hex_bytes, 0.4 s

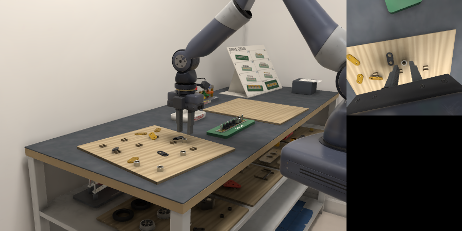R 40 327 1082, 0 100 1, 81 0 -59, 30. Base. Camera 381, 0 25 97, 100 -1 0

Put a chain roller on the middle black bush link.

7F880781F80F7FF800BA7800800800
